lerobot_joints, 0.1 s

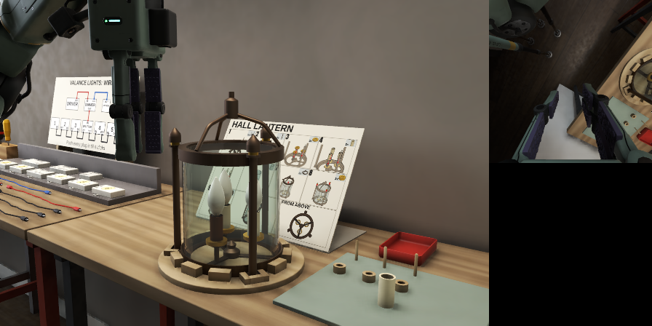R joints -56 116 37 117 37 115 150, 452 -66 306, 0 0 -100, 84 55 0, 40. Torso joints 608. Base. Camera 164 -474 367, 75 64 -18, 65 -76 0
{"j1.pos": -56.2, "j2.pos": 116.4, "j3.pos": 37.3, "j4.pos": 117.5, "j5.pos": 37.1, "j6.pos": 115.2, "j7.pos": 149.6, "grip.pos": 33, "t1.pos": 608.3, "forward.pos": 0.0, "left.pos": 0.0, "turn_left.pos": 0.0}

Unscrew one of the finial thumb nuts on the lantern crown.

{"j1.pos": -56.2, "j2.pos": 116.2, "j3.pos": 37.6, "j4.pos": 117.4, "j5.pos": 37.3, "j6.pos": 115.3, "j7.pos": 149.8, "grip.pos": 33, "t1.pos": 608.3, "forward.pos": 36.8, "left.pos": -6.5, "turn_left.pos": 4.3}
